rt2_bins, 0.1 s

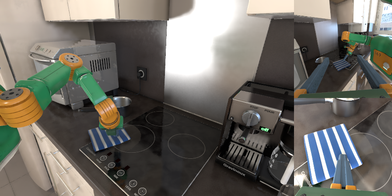R 295 -356 31, 56 0 -83, 0 -100 0, 0. L 345 109 305, -11 -99 -7, -99 10 6, 80. Camera -279 -457 457, 91 -5 -41, -6 -100 0

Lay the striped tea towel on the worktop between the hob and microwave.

0 128 135 128 128 129 135 255 128 128 128 128 128 128 0
